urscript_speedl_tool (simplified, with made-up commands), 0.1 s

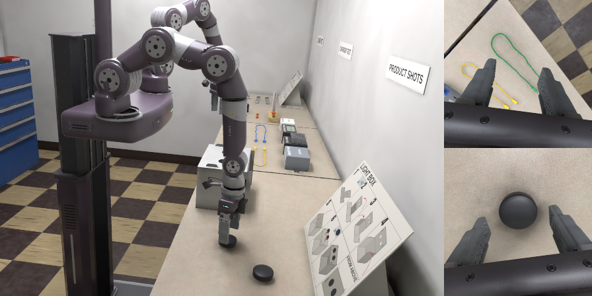R 62 604 974, 0 100 0, 38 0 93, 80. L 10 409 1706, 1 100 0, -54 0 84, 58. Base. Camera 651, 2 33 94, 100 -7 0

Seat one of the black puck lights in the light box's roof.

right: speedl(in_tool([-0.002, -0.006, 0.077, 0.00, 0.00, 0.00]), a=5)
right: rq_move(51)
left: speedl(in_tool([0.000, 0.000, 0.000, 0.00, 0.00, 0.00]), a=5)
left: rq_move(98)
set_base([0.000, 0.000, 0.00])
